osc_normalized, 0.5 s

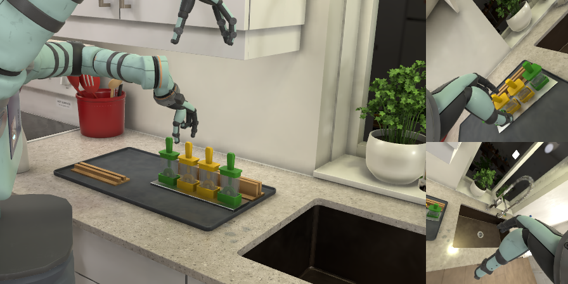R 405 14 463, 0 0 -100, 100 0 0, 81, tips 13 -10 103, 18 89 104, 3 90 105. L 443 329 183, 2 0 -100, -78 -63 -2, 33, tips 12 -8 105, 13 -70 106, 6 -37 63. Base. Camera 174 -921 563, 25 92 -29, 97 -26 2

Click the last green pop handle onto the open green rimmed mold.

done
